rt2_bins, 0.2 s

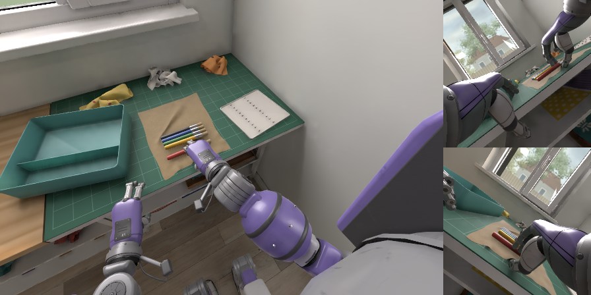R 440 -56 24, 49 9 -87, 85 15 50, 25, tips 15 28 124, 23 67 125, 6 67 126, -10 40 66. L 368 122 10, 61 -8 -79, -78 11 -61, 79, tips 15 0 125, 23 -94 126, 6 -94 125, -10 -40 66. Base. Head -23 56. Camera 152 -28 498, 51 -22 -83, -40 -92 0

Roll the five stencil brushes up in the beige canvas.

0 129 128 129 128 128 128 182 128 128 128 128 128 128 128 128 128 128 128 128 128 128 128 128 128 128 45 128 128 128 128 128 128 128 128 128 128 128 128 128 128 128 128 128
